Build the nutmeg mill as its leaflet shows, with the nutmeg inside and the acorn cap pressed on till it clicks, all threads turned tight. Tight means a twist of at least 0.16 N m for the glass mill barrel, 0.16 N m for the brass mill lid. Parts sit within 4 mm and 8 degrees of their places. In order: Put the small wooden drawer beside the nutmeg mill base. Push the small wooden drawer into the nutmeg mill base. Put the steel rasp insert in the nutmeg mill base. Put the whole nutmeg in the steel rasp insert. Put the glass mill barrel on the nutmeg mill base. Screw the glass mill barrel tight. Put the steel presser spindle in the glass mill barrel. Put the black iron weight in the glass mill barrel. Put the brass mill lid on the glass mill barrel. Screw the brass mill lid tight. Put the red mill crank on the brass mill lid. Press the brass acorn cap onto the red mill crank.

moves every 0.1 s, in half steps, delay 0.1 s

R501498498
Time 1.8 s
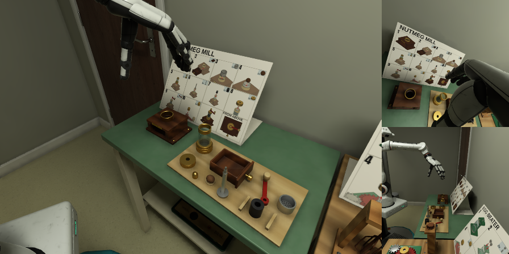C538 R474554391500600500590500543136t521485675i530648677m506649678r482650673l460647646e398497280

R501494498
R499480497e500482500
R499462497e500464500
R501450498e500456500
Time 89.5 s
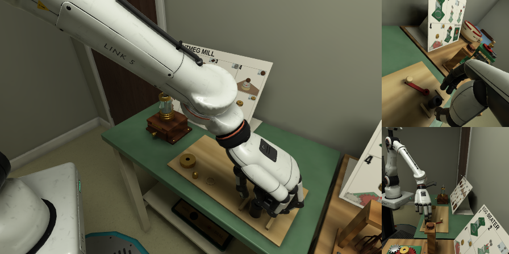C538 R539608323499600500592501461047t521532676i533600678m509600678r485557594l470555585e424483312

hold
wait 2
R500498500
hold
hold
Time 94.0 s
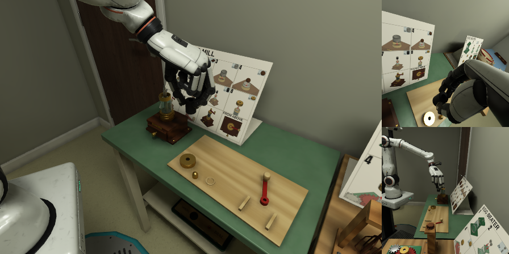C538 R496573383501600499599498489022t522545676i534590678m509587677r485561580l469559572e398479305

R436464590503488503500
R438468586501488503500
R445476576501490503500
R458490560503494503500
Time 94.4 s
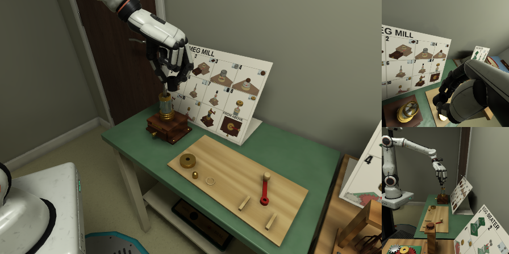C538 R482565403501600499600499498022t522545676i534590678m508587677r485561580l469559572e401479309

R470500544503496503500
R487502520
R495498507
hold
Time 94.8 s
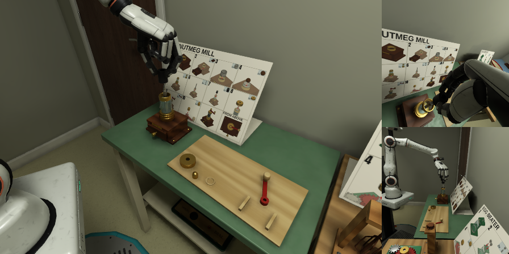C538 R476564413500600499600500501022t522545676i534590678m508587677r485561580l469559572e403479314

hold
hold
hold
R502498496
R502498495
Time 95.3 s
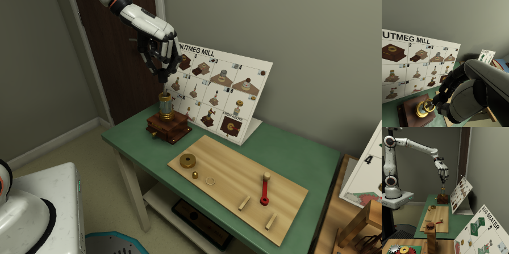C538 R475564413500600500600500501022t522545676i534590678m508587677r485561580l469559572e403479314

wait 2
R499496497
hold
R501504498
R503520499
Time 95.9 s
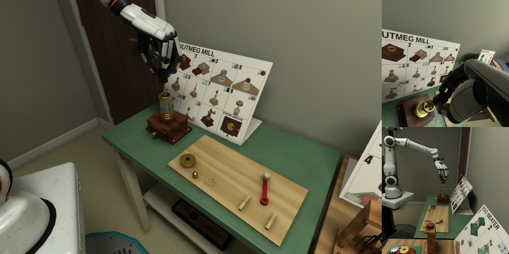C538 R476564413500600500600500501022t522545676i534590678m508587677r485561580l469559572e403479313

R503528499
R501526498
R499522497i498487496
R499520497
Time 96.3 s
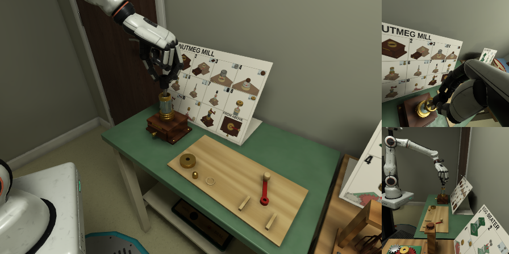C538 R476571413500600500600500501022t522545676i534590678m508587677r485561580l469559572e403480315

R498518499
R496520500
R496524500
R499526497
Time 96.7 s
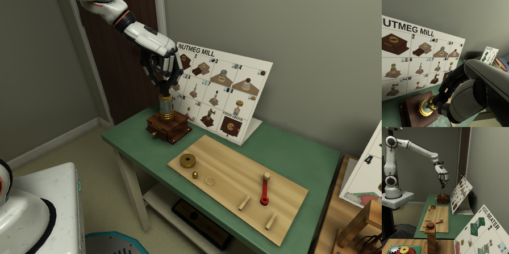C538 R475576413500600500600500501022t522545676i534590678m508587677r485561580l469559572e404480316

R501528498
R499530497
R499522497
hold
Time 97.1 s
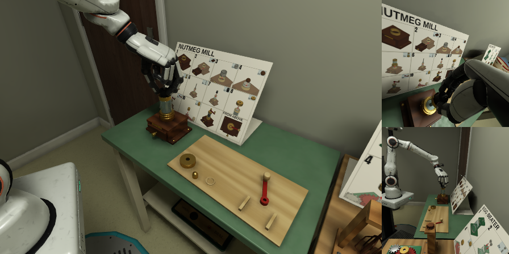C538 R475583413500600500600500501022t522545676i534590678m508587677r485561580l469559572e405480319

R502498496
hold
R499498497500498500500
R499498497
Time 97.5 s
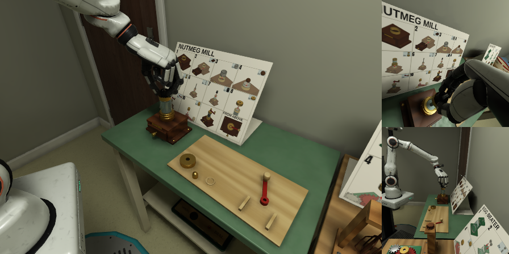C538 R475583413500600500600500501022t522545676i534590678m508587677r485561580l469559572e405480319

hold
Rt501511497i499493498m500495498
Rt500501500i500499500m500499500
Rt500499500i500501500m500501500
Rt500499500i500502500m500502500
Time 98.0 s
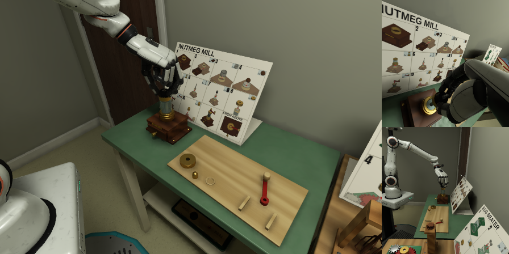C538 R475583413500600500600500502023t521544676i534590678m508587677r485561580l469559572e405480319

Rt500499499i500503500m500503500
Rt500498500i500503500m500503500
Rt500495500i500504500m500507500r501497504l501497504
Rt500495501r500497509l500498504
